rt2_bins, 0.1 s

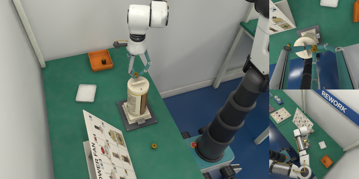R 482 -205 263, 0 1 -100, -68 -73 0, 18, tips 0 -15 198, 13 9 199, -13 8 199. Base. Camera 701 428 979, -20 -60 -78, -96 29 3

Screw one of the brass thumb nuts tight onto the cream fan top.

0 128 128 127 128 128 128 227 128 128 128 128 128 128 128 128 128 128 128 128
